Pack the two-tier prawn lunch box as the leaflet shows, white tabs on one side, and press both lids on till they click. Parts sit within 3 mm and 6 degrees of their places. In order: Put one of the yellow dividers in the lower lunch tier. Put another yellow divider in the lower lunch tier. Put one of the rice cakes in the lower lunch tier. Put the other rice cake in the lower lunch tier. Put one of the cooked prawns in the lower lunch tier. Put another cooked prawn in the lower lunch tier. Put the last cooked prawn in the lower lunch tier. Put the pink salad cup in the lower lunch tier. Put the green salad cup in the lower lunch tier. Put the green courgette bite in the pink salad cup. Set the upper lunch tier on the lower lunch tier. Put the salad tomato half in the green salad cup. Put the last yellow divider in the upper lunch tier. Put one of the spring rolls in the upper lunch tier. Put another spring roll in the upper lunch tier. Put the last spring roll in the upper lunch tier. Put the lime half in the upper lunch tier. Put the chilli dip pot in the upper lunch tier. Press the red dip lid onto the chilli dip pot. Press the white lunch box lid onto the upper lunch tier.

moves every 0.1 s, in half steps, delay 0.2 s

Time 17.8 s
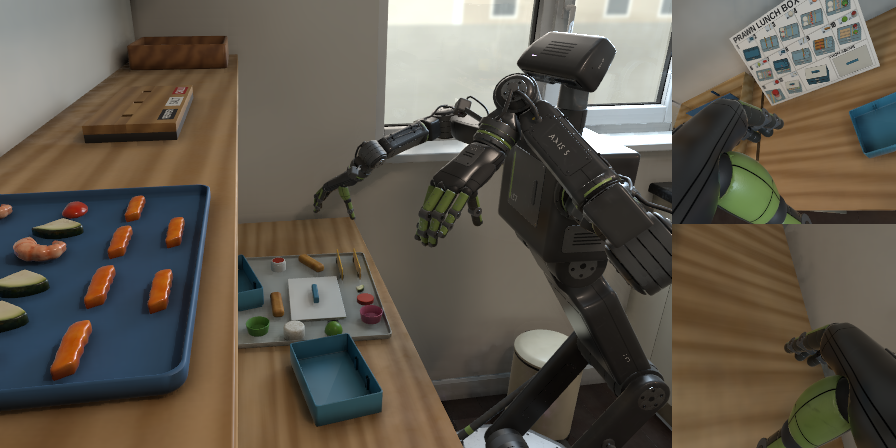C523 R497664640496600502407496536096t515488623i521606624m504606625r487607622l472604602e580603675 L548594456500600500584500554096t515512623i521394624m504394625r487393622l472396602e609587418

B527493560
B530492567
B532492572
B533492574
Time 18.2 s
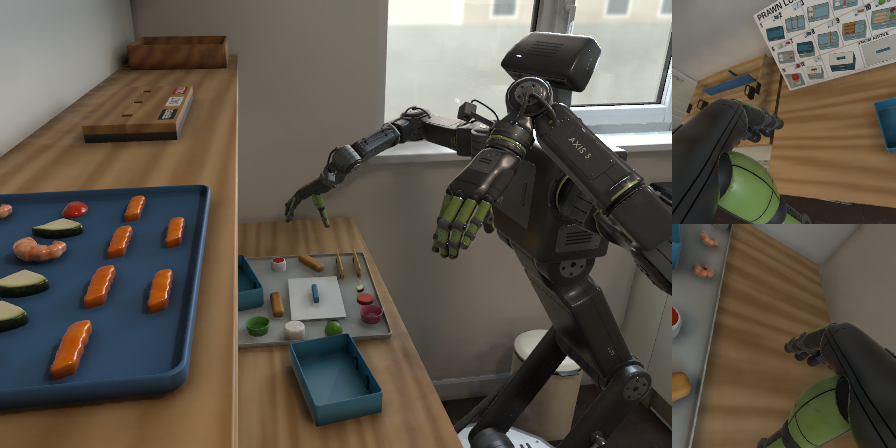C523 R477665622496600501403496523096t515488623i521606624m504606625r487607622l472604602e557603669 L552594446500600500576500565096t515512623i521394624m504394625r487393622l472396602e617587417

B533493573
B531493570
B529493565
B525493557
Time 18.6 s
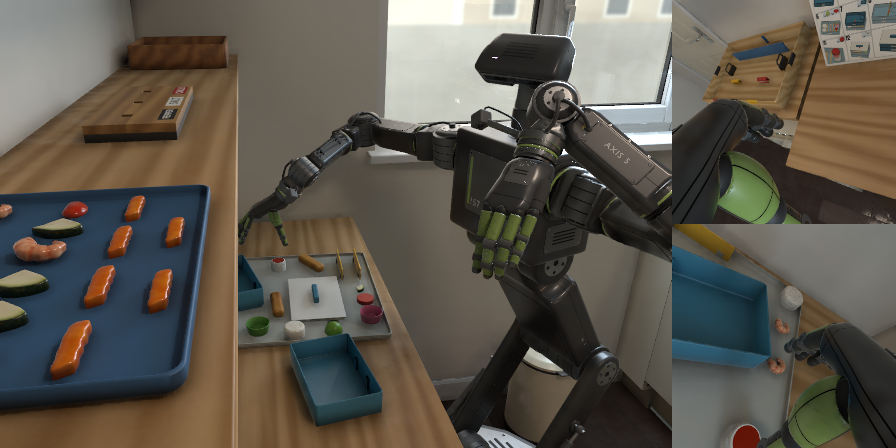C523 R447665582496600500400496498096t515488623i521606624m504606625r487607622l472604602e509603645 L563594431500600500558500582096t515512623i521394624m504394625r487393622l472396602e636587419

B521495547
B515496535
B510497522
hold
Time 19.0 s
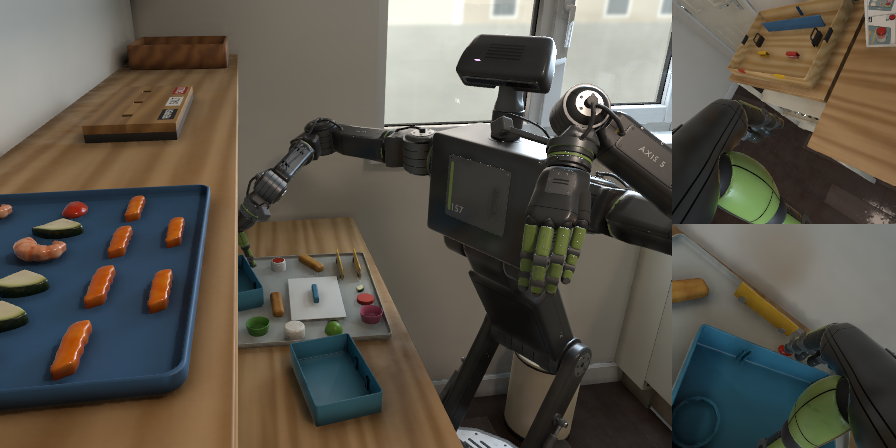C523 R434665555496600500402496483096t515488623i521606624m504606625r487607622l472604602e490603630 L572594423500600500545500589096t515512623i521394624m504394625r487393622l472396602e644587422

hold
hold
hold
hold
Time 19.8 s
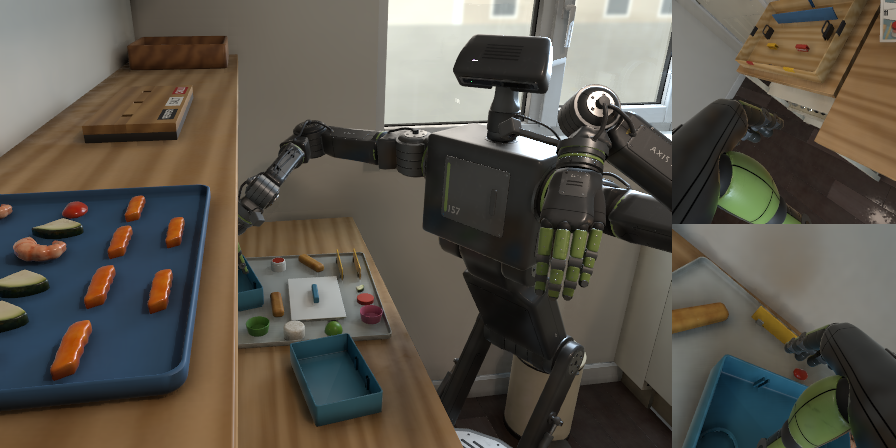C523 R432665548496600500402496479096t515488623i521606624m504606625r487607622l472604602e484603625 L574594421500600500542500591096t515512623i521394624m504394625r487393622l472396602e646587423

Ri502500500m502500500r502437471l505449498
Rr502447450l507438471
Rr502474452l505459452
Rr501496473l502487464
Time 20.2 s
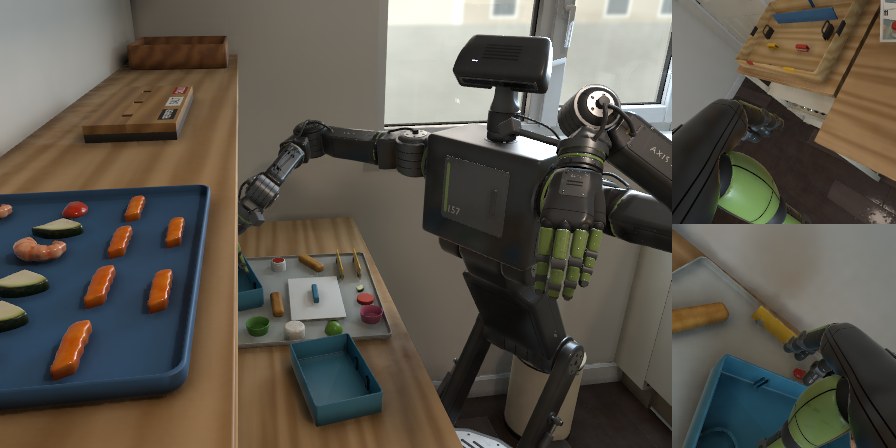C523 R432665548496600500402496479096t515488623i523606624m505606625r488552605l475565607e484603625 L575594421500600500541500591096t515512623i521394624m504394625r487393622l472396602e646587423

Rl500501483
hold
R488494503t500511501i501485501m500488500r500500499l501500497
R465488505499502503500t500512501
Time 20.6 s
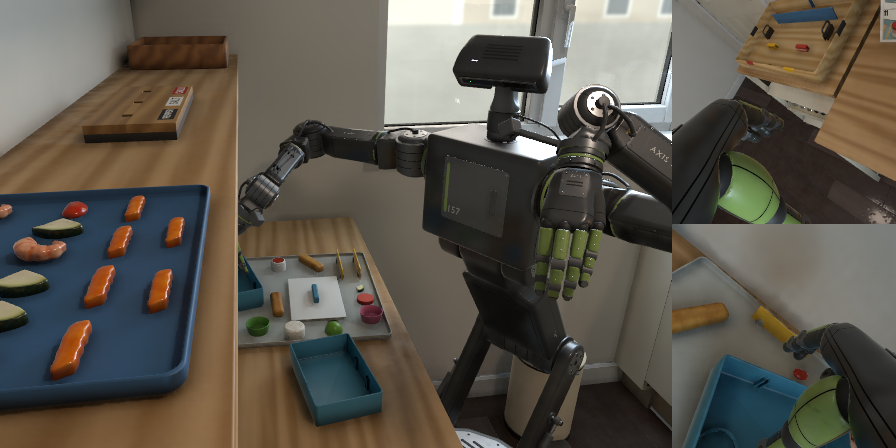C523 R432665548496600500402496479096t515488623i523606624m506606625r490540567l478539563e484603625 L575594421500600500541500591096t515512623i521394624m504394625r487393622l472396602e646587423

R439486507499504503500t500514501i500488500m500488500
R414492509499506503500t500512500i500489500m500488500l500500499
R400498513498506504500t500512500i500488500m500488500
R395498513499506506500t500512500i500488500m500488500
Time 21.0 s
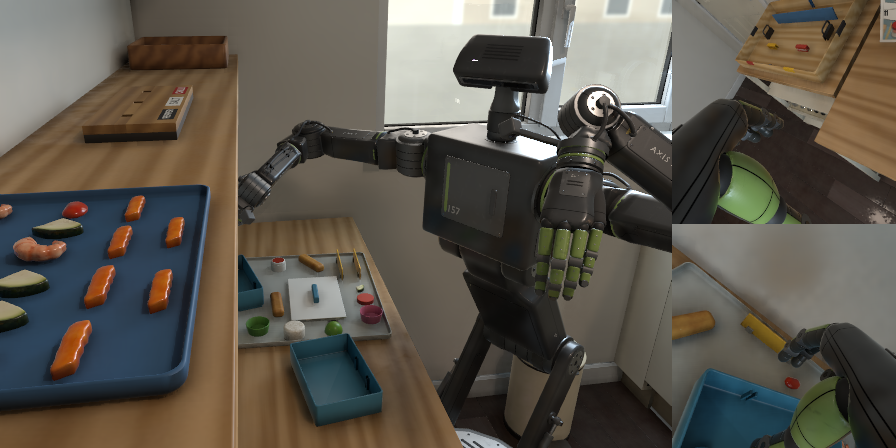C523 R421663549495600500402495481075t515502624i524590625m506593625r490540566l479539560e482603621 L575594421500600500541500591096t515512623i521394624m504394625r487393622l472396602e646587423

R409504512499506506500t500511500i500488500m500488500 L504498502
R434516508t500510500i500488500m500488500
R462518507499502503500t500509500i500488500m500488500
R486508504t500509500i500494500m500488500
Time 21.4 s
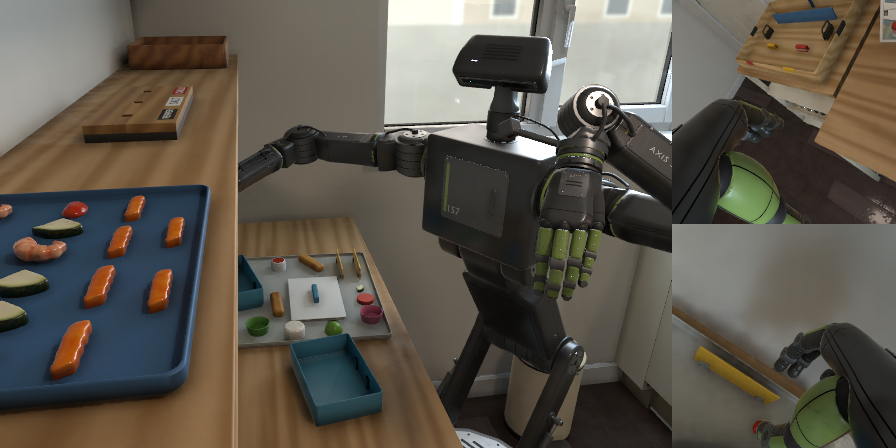C523 R402664551493600499401493485048t515515625i524576626m506579625r490540566l479539560e478604615 L574594421500600500541500591096t515512623i521394624m504394625r487393622l472396602e646587423

Rt500510500i500494500m500495500
Rt500504500m500495500
Rt500504500
Rt500502499i500498499m500498499
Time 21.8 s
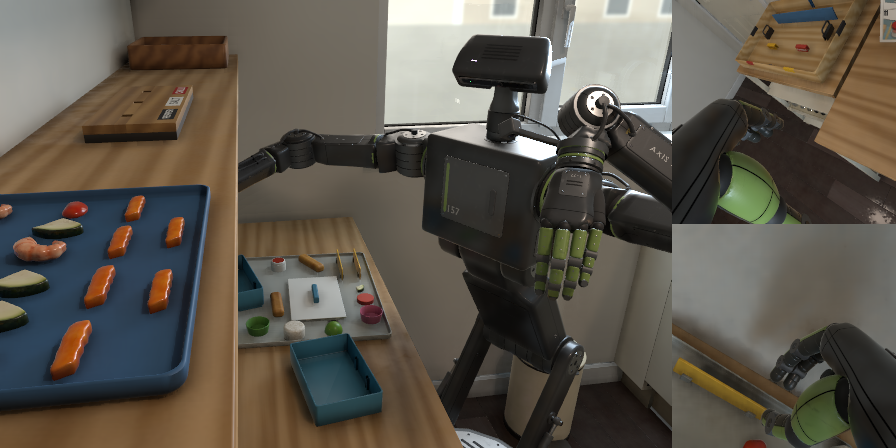C523 R397667552492600499401492486024t515526625i524565626m506565626r490540566l479539560e477606612 L575594421500600500541500591096t515512623i521394624m504394625r487393622l472396602e647587423

Rt501510497i499496498m500496498r500501498l500501498
Rt500502499i500499499m500498499r500500499l500501500
Rt500506499i499498500m500497499r500500499l500500499
Rt500509498i499496500m500495499r500500497l500500498
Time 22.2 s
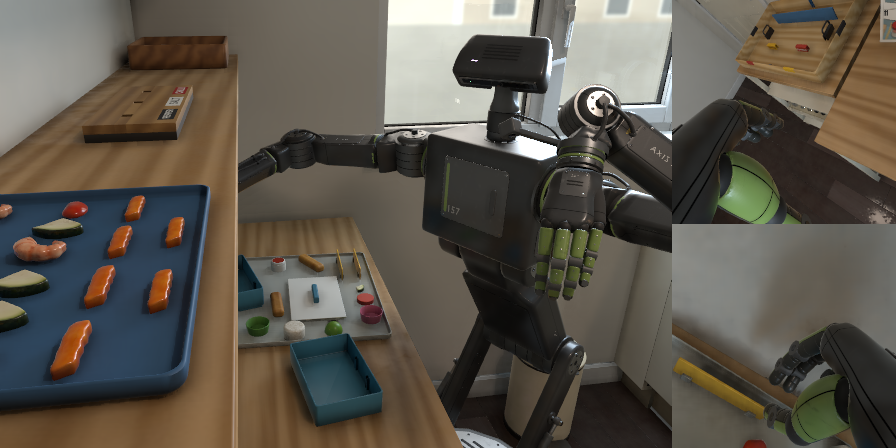C523 R397667552492600499401492486012t516533623i523560624m506561624r490540565l479539559e477606612 L575594421500600500541500591096t515512623i521394624m504394625r487393622l472396602e646587423

Rt501512496i499494498m500494498l501500497
Rt499494502i501504501m501504502r500500502l500500501
Rr500500502l501499502
Rm500506502r500500502l500500502
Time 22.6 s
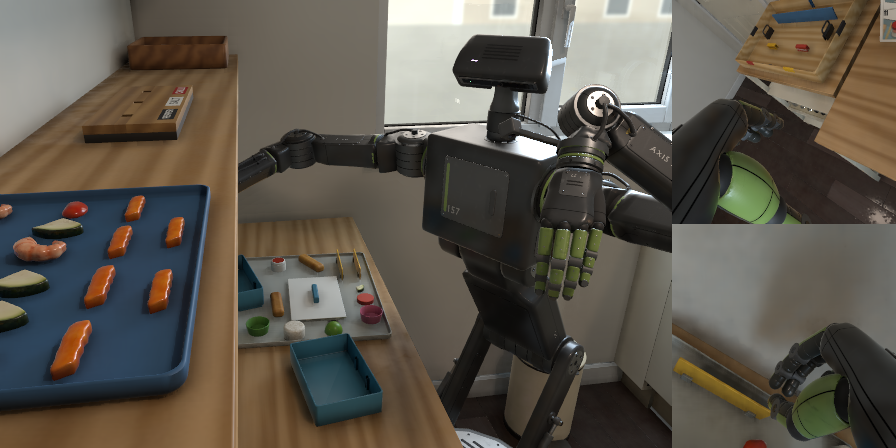C523 R397667552492600499401492486000t516541621i523556624m506556623r490540563l478540557e477606612 L575594421500600500541500591096t515512623i521394624m504394625r487393622l472396602e646587423

Rr500500501l500500501
Rl500500501
hold
hold
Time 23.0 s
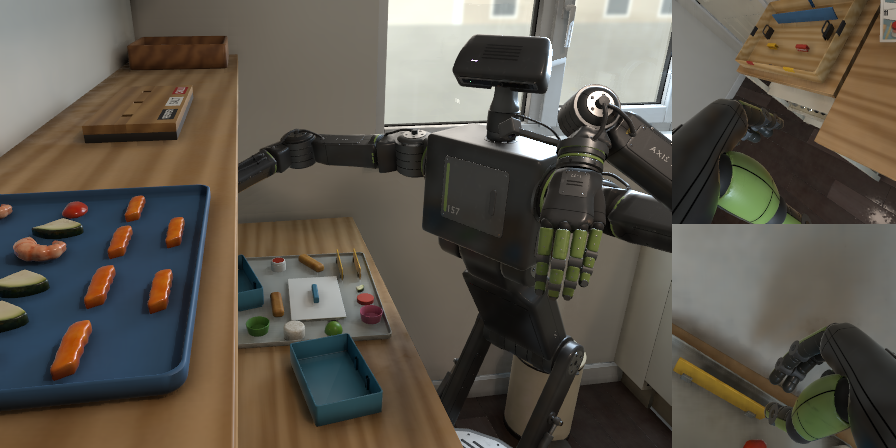C523 R397667552492600499401492486017t515531624i524562625m506563625r490540566l479539560e477606612 L575594421500600500541500591096t515512623i521394624m504394625r487393622l472396602e646587423

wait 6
R502518485
R503540470501502502500e490510469
R503550470
R503548482
R503540493
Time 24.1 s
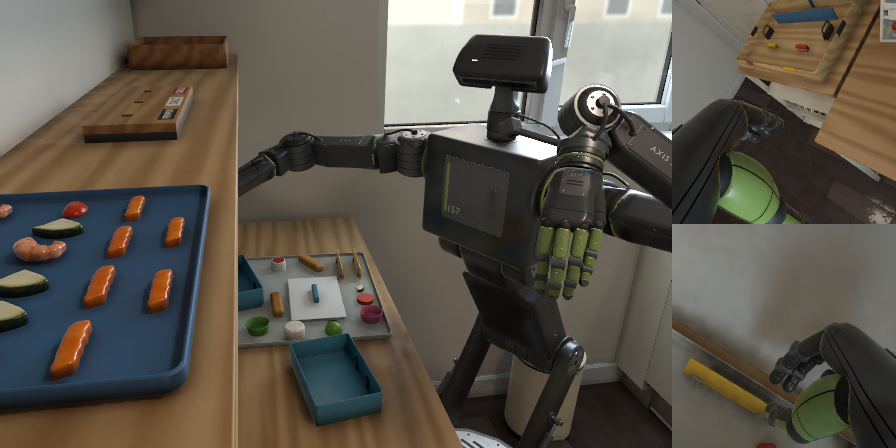C523 R397672548491600499401491487017t515531624i524562625m506563625r490540566l479539560e475608606 L575594421500600500541500591096t515512623i521394624m504394625r487393622l472396602e647587423

R503526501
R503512501
hold
hold
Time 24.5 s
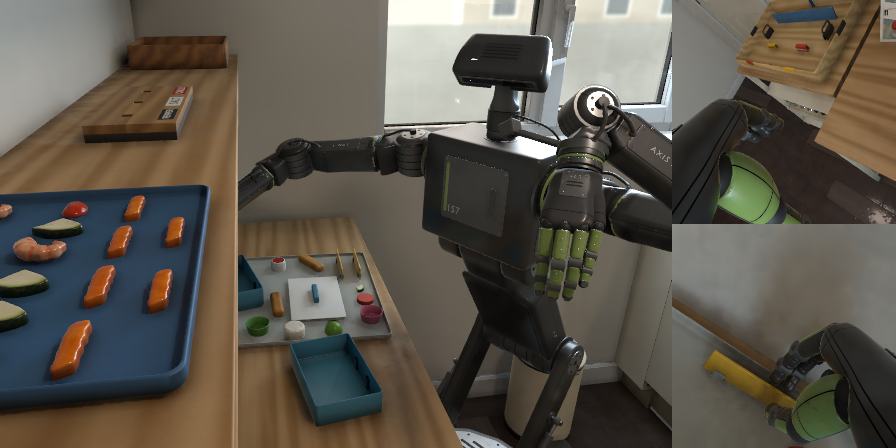C523 R397681546492600499401492487017t515531624i524562625m506563625r490540566l479539560e475611604 L575594421500600500541500591096t515512623i521394624m504394625r487393622l472396602e647587423

Rt500506500i500495500m500495500
hold
Ri500494500m500495500
Rt500505500i500494500m500495500
Rt500505500i500494500m500495500
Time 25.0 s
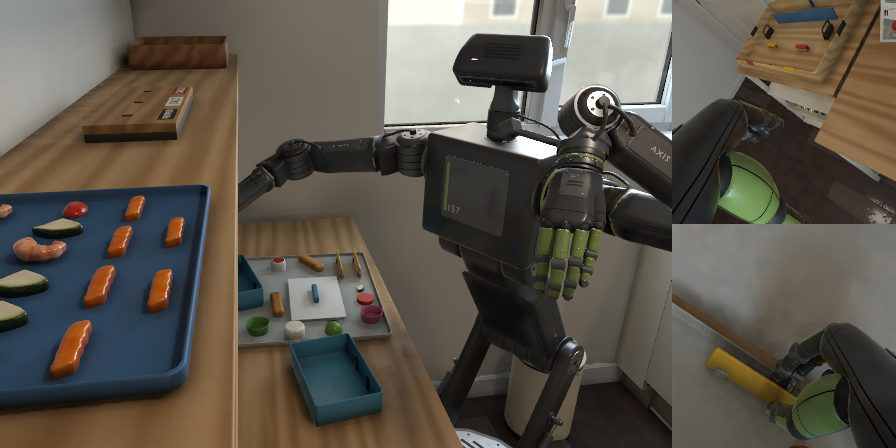C523 R397681546491600499401491487008t515536625i524558626m506558625r490540566l479539560e475611604 L575594421500600500541500591096t515512623i521394624m504394625r487393622l472396602e647587423

Rt500505500i500495500m500495500
Rt501503499i499497499m500499499
Rt501510496i498495497m500497497r500500499l500500499
Rt502516493i498493496m500494496r500500497l501500497
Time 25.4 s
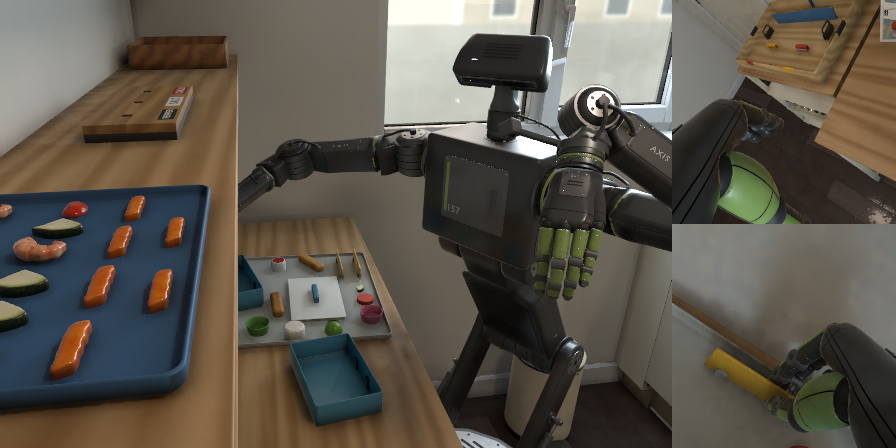C523 R397681546491600499401491487000t515538625i525553626m506554626r490540566l479539560e475611604 L575594421500600500541500591096t515512623i521394624m504394625r487393622l472396602e647587423

Rt502518493i498491497m500493497
Rt502516494i498491497m499493497r500500497l501501497
R503496501t502515495r500500497l501501497
R503486501t502513495i498493497m499494497
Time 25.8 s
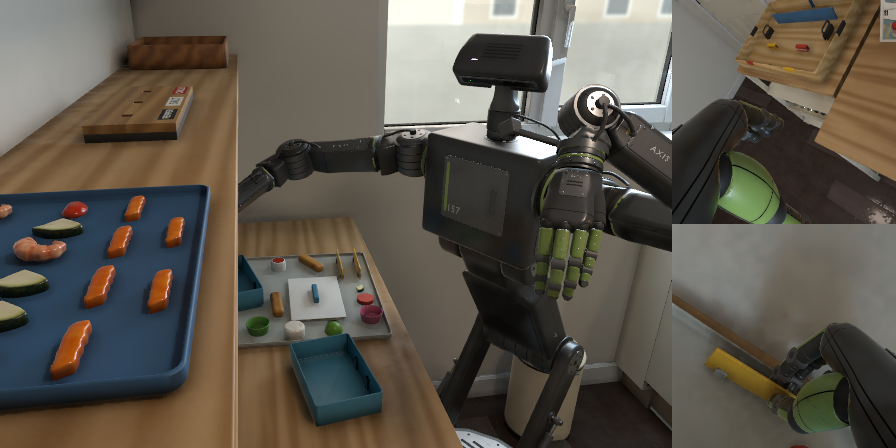C523 R397681546491600499401491487000t515540624i524553626m507554625r490540563l479539557e475611604 L575594421500600500541500591096t515512623i521394624m504394625r487393622l472396602e647587423

R501474502t501512495m500495497r500500497l500500498
R503460501t501512496i498494497m500496498l500500498
R503452501t501511496r500501497l500500498
R503464501i499495498l500501498
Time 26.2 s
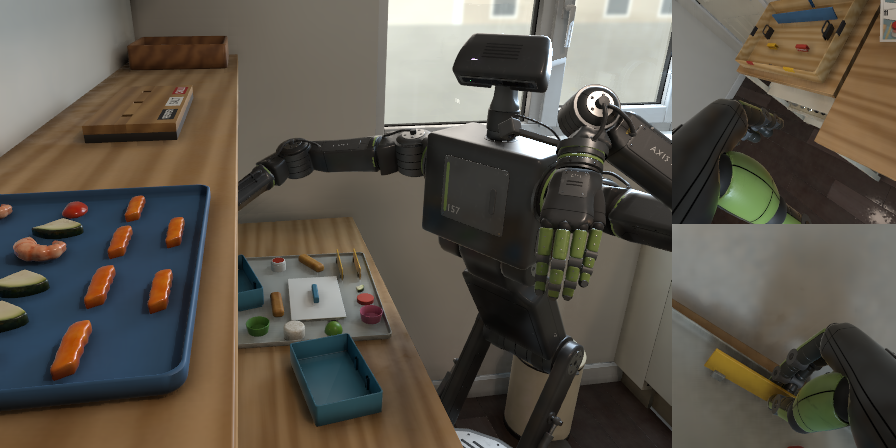C523 R397678546491600499401491487000t515540624i524553626m506553625r490540560l479540554e475610605 L575594421500600500541500591096t515512623i521394624m504394625r487393622l472396602e647587423

Rt502510496
Rm500496498r499501499
Rt501510497l500501499
R502494499r500501499
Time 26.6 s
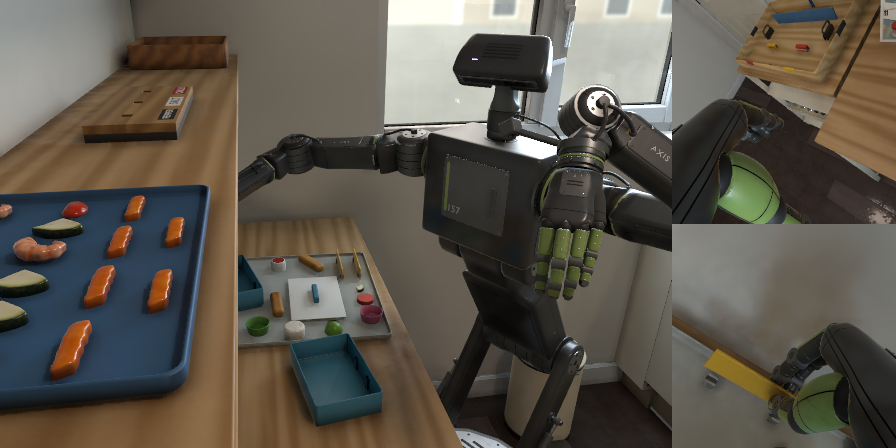C523 R397672546491600499401491487000t515540624i524553625m506554625r490541557l479541552e475608607 L575594421500600500541500591096t515512623i521394624m504394625r487393622l472396602e647587423

R503468501t501510497r500501499
R508444495500496500500
R534452474500486500500e505480516
R562472452500474500500e506486517
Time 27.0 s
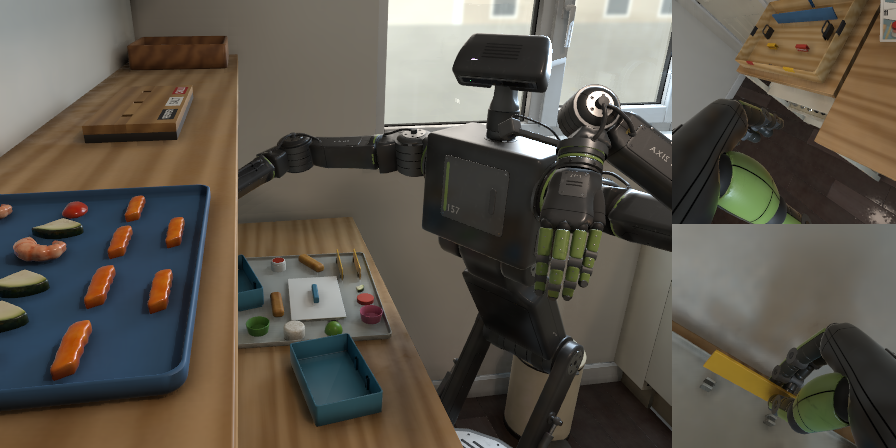C523 R397668546491600499401491487000t515540624i524553625m507554625r490542556l478542551e475607607 L574594421500600500541500591096t515512623i521394624m504394625r487393622l472396602e647587423

R576488441500468500500e504490514
R580494436499466498500e501494506
R582498435499466498500
R582496435500464500500
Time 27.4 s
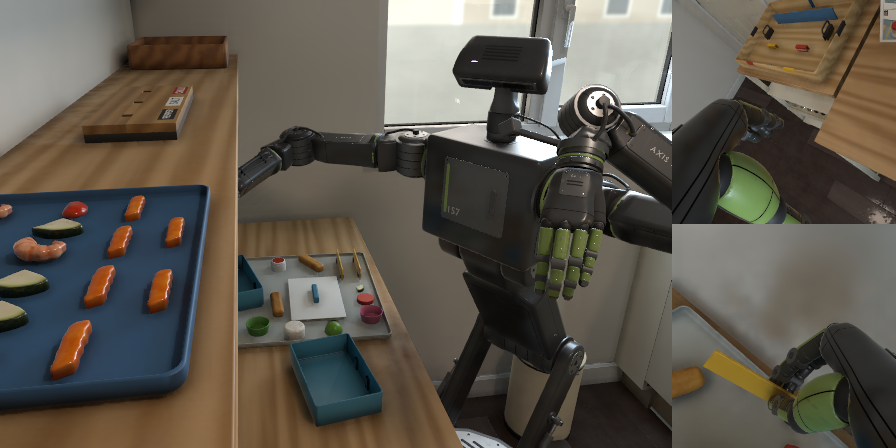C523 R413663534492600497407491464000t515540624i524553625m507554625r490542556l478542551e476604611 L575594421500600500542500591096t515512623i521394624m504394625r487393622l472396602e646588423

R582500435500464500500
R582500435499464498500
R582498435501466497500
R582498435500466500500
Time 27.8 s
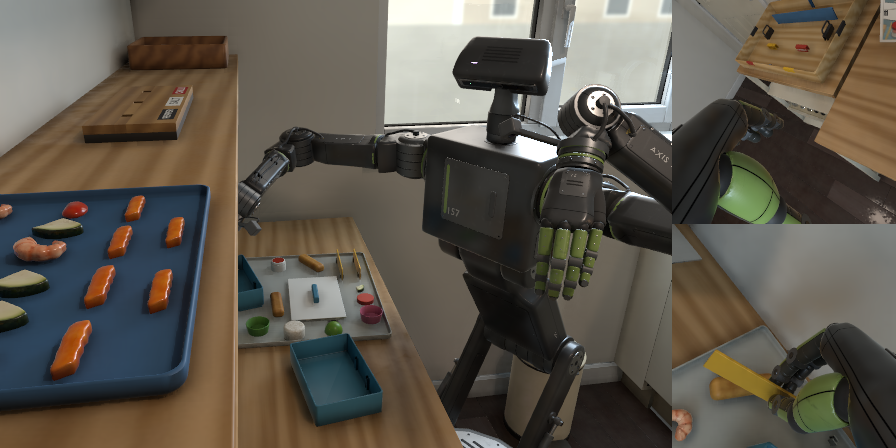C523 R430663519493600495420491441000t515540624i524553625m507554625r490542556l478542551e476604609 L575594421500600500542500591096t515512623i521394624m504394625r487393622l472396602e646588423

R582498435500464500500e490498469
R582498435499464498500e490498464
R580498436499466498500e489498460
R581500438500466500500
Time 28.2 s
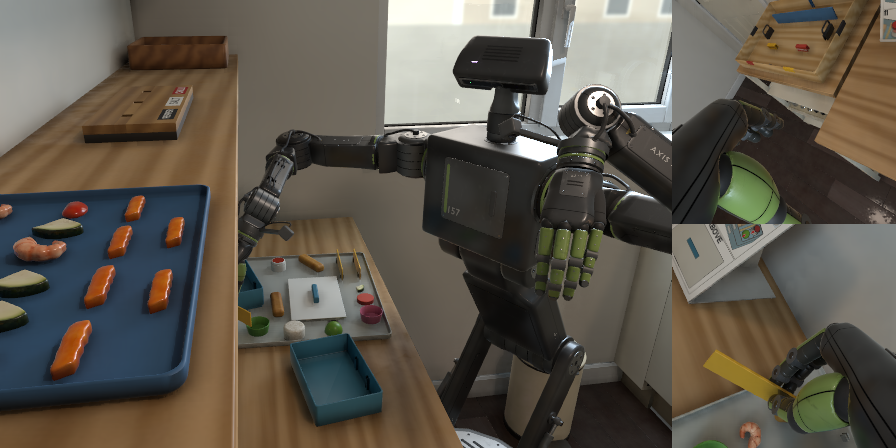C523 R448662504494600494438491422000t515540624i524553625m507554625r490542556l478542551e474604603 L575594421500600500541500591096t515512623i521394624m504394625r487393622l472396602e646587423

R580496436500466500500
R583498437500464500500
R583498437500464500500
R580498436499466498500e494498438
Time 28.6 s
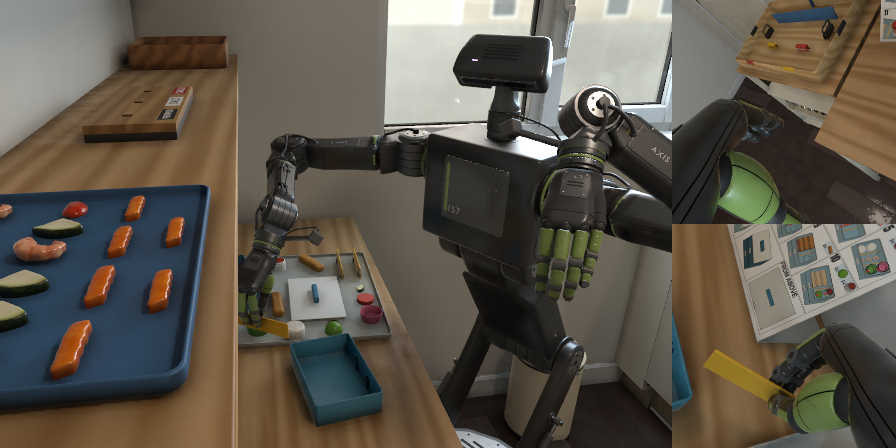C523 R466663490496600493461492408000t515540624i524553625m507554625r490542556l478542551e472605592 L575594421500600500541500591096t515512623i521394624m504394625r487393622l472396602e647587423

R580498436499466498500e497498434
R580496436500466500500e500496427
R580498436500466500500
R579496437500466500500
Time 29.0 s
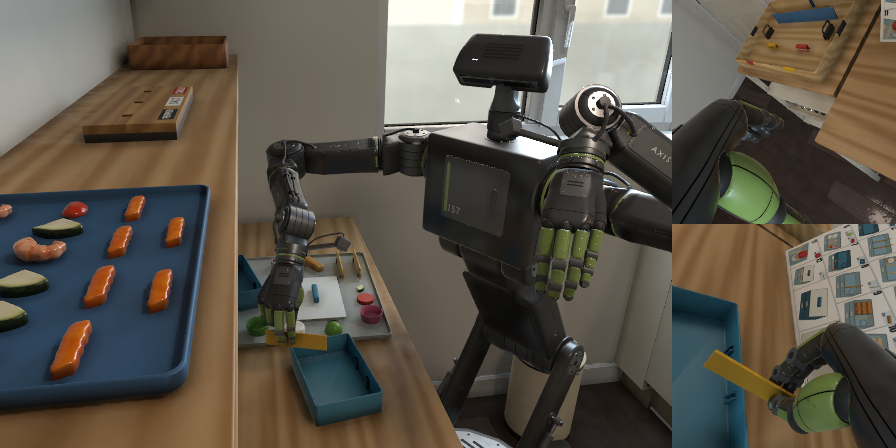C523 R484663476499600493487492401000t515540624i524553625m507554625r490542556l478542551e471605577 L575594421500600500541500591096t515512623i521394624m504394625r487393622l472396602e647587423

R569498448500470500500
R555498459499476498500
R531498478497486499500
hold
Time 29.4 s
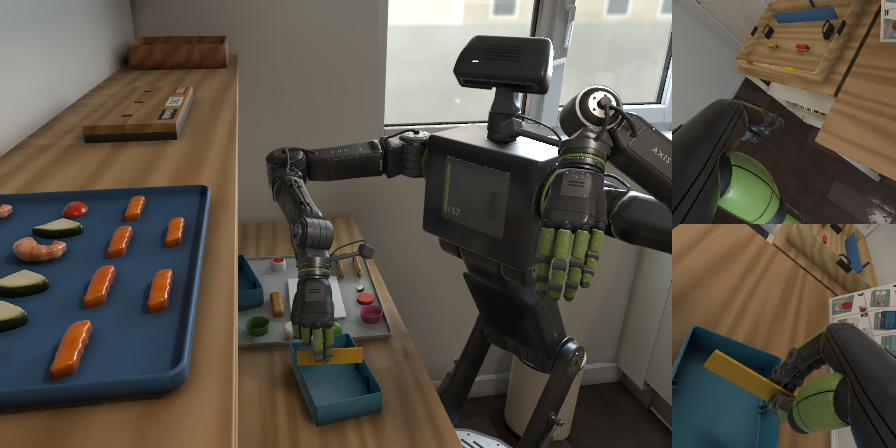C523 R499663463501600493509493401000t515540624i524553625m507554625r490542556l478542551e473606563 L575594421500600500541500591096t515512623i521394624m504394625r487393622l472396602e646587423

hold
hold
hold
hold
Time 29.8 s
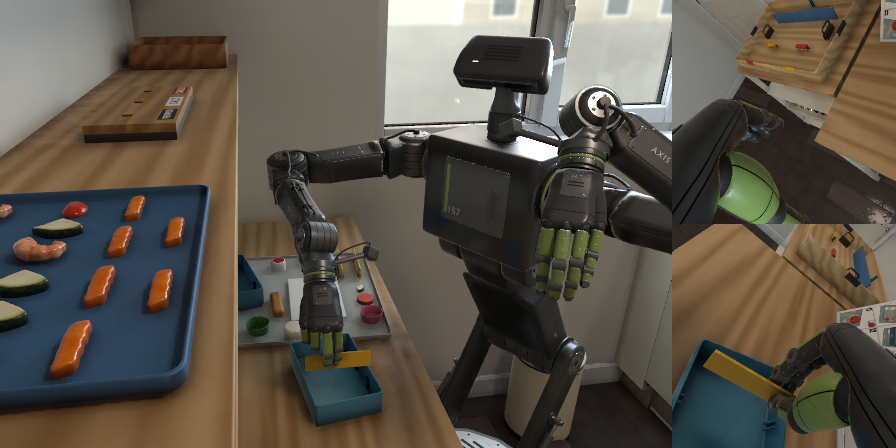C523 R500663462501600492511492401000t515540624i524553625m507554625r490542556l478542551e473606562 L575594421500600500542500591096t515512623i521394624m504394625r487393622l472396602e646587423

hold
R500498504
hold
hold
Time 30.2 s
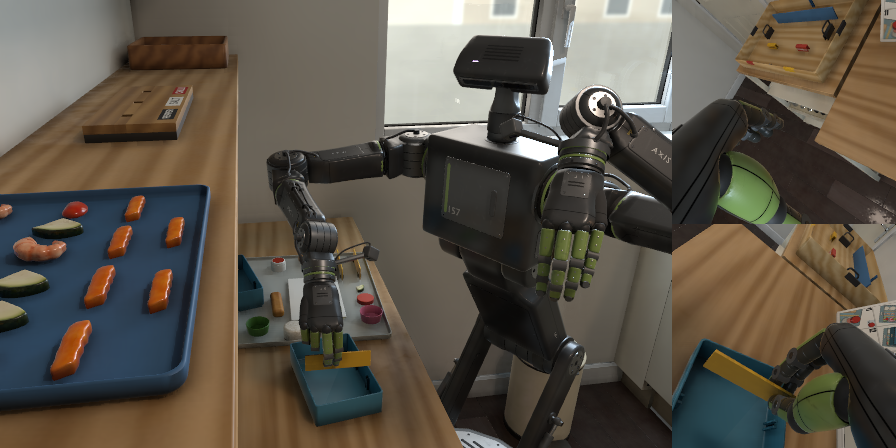C523 R500663462501600492511492401000t515540624i524553625m507554625r490542556l478542551e473606562 L575594421500600500541500591096t515512623i521394624m504394625r487393622l472396602e646587423

hold
hold
B499500499
B497501496
B496502495
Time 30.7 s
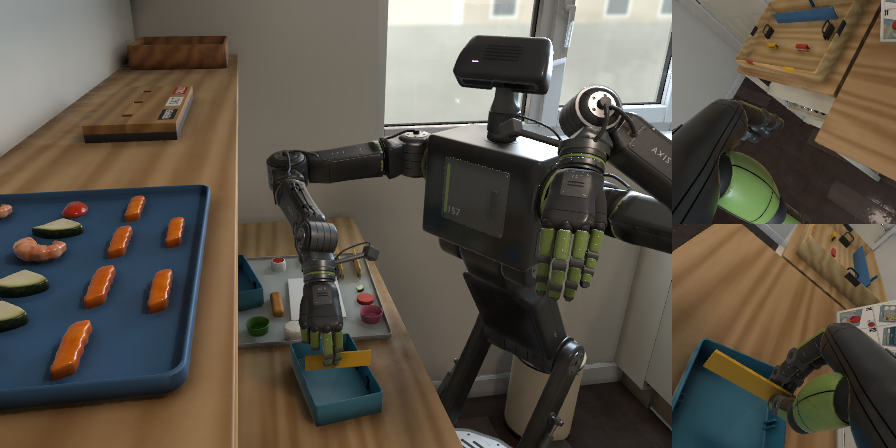C523 R500663463501600492511492401000t515540624i524553625m507554625r490542556l478542551e473606563 L575594421500600500542500591096t515512623i521394624m504394625r487393622l472396602e646587423

R502496503500500500500
hold
hold
R497500502
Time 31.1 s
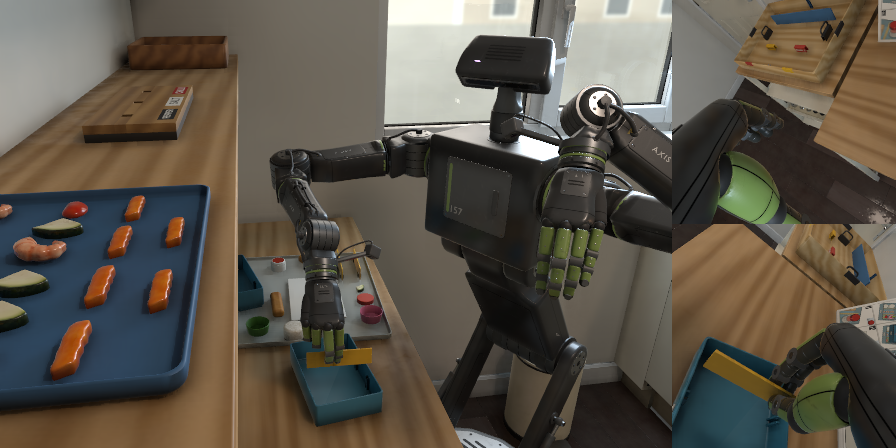C523 R501663464501600492510492401000t515540624i524553625m507554625r490542556l478542551e474606564 L575594421500600500542500591096t515512623i521394624m504394625r487393622l472396602e646587423

hold
hold
Rt502510497i499496499r500501500
hold
